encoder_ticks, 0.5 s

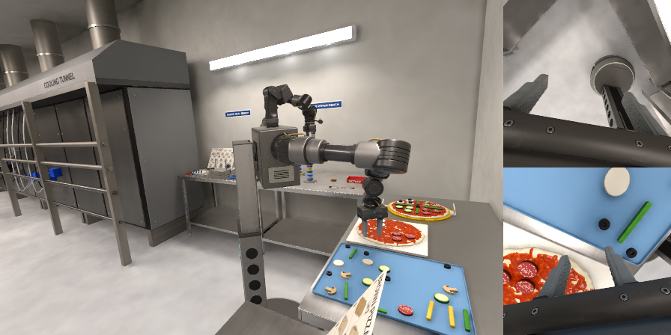R joints 90 50 -114 125 -70 -14 72, 394 -323 87, 0 0 -100, -100 0 0, 52. L joints -11 136 21 124 -65 38 147, 378 414 410, 0 0 -100, 0 -100 0, 110. Torso joints 845. Base. Camera -178 -1303 624, 8 98 -20, 99 -10 -8
3067,2619,749,3467,1257,1891,2868,52,1923,3591,2291,3464,1313,2484,3718,110,845,0,0,2048

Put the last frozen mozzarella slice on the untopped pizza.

3020,2803,702,3500,1314,1814,2696,52,1925,3593,2291,3459,1310,2490,3714,110,843,0,0,2048
